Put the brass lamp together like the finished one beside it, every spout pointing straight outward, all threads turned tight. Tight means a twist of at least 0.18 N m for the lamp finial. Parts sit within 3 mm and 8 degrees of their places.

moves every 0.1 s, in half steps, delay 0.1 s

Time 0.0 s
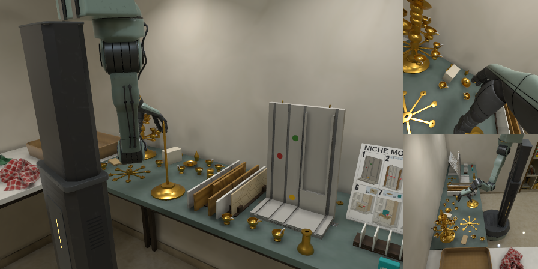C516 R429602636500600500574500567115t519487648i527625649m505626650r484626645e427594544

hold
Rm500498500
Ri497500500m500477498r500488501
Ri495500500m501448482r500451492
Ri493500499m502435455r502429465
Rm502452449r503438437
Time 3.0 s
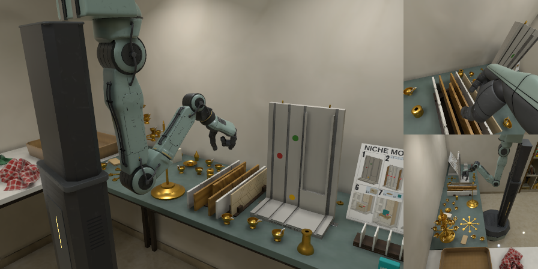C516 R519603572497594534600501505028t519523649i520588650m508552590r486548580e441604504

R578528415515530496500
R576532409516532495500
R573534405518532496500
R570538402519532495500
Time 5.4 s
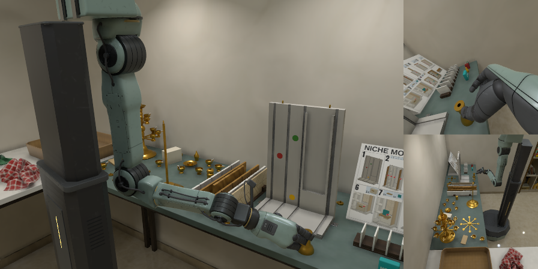C516 R572639472568553551560500420028t519524649i520588650m508552590r486548579e436604502

R526534530t500503500i500499500
R525532526t500504499i500498500
R522526518t501513497i501488498m500500497r500500498
R513516510t500503500i500498500m500500499r500500501
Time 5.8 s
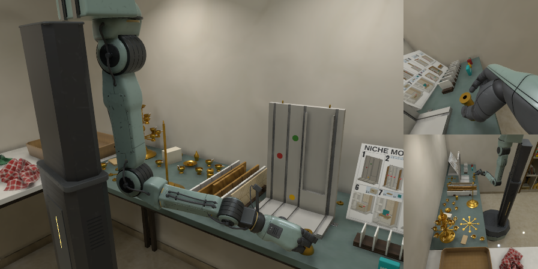C516 R577647478568553551560500420024t519527648i520587650m508552590r486548579e439604501

R505506503t500503501i500497501m500500501r500500501
Rt500494501i500498501m500500502
Ri501492500
Ri501489500
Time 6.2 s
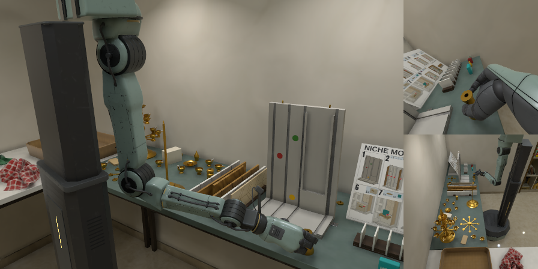C516 R579648478568553551560500420019t520529649i520582650m508552590r486548580e440604500

Rt501514497i502489497m500500498r500500498
Rt500501500i499500500m500501500r501500500
Rt500503501i500502500m500500501r501500500
Rt500507499i501489498m500500499r500500499
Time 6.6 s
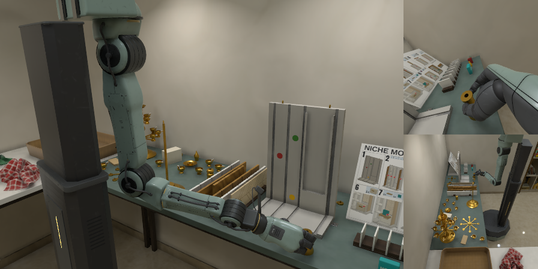C516 R579648478568553551560500420013t520531648i521575649m508553589r487548579e440604500

Rt502524493i505474491m500500496r499500497
Rt504537485i507462482m500499496r499500496
Rm500500496r500500496
R500496500t504537486i506463482m500500496r500500497
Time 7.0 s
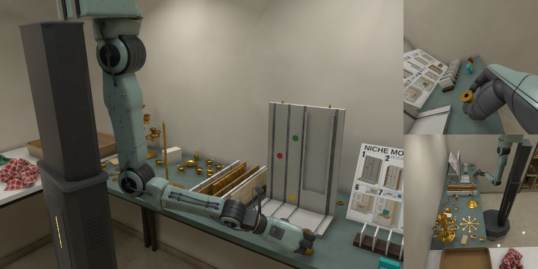C516 R579648478568553551560500420008t520535648i522572650m508552585r486549576e440604500

R500482500t504536486m500500496r500500497
R498464501m500500496r500501497
R498444507500498500500t506537485i507464482m500500496r500501497
R494428518500492500500t507535486i507466483r500501497
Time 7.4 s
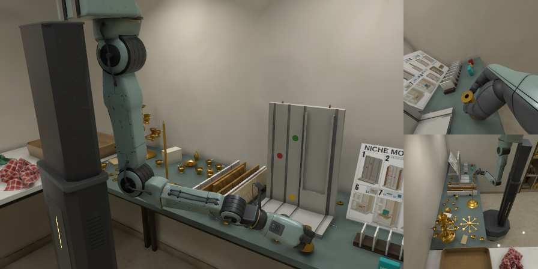C516 R578643479568553551560500420009t518534648i521571650m508553581r486549572e439604501

R487418541500480497500t506534487i506467484m500500497r500501497
R478416563502470496500t506532488i506468485m500501497r500501497
R469418578505460496500r500501498
R461422587505454496500i505469485m500501498r500501498
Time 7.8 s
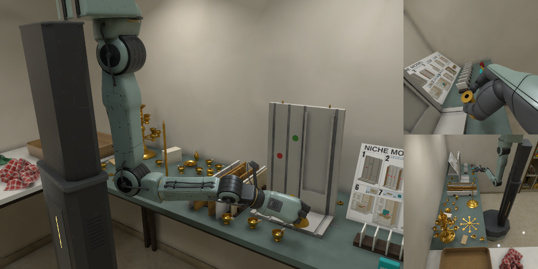C516 R575625490559552562572500431009t518534648i522571650m508553577r486550569e436604502

R457428590505452496500t507532489r500501499
R454430590506452498500
R450432588506450498500
R444434587506448498500
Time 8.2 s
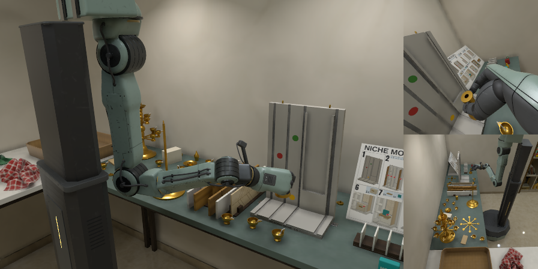C516 R564610510535549580592500460010t519533648i522571650m508554576r486551567e435604502

R440436585506450498500
R438436582504450499500
R432438582504450499500t506534488
R428440580504450499500
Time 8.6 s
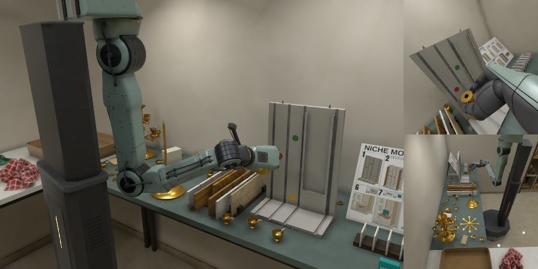C516 R549596530504547588600500495010t519533648i522571649m508554576r486551567e439604501

R425440577504450502500
R423442573504450502500
R419444574503452500500
R414446572503454500500
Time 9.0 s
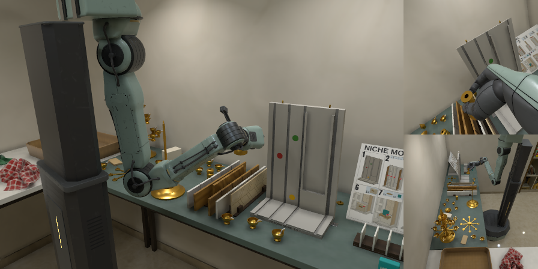C516 R531584547473546585595500531010t519533648i522571650m508554576r486551567e444604500

R410448571503454500500
R409452569500454500500
R405454567500454500500
R404456565500456500500
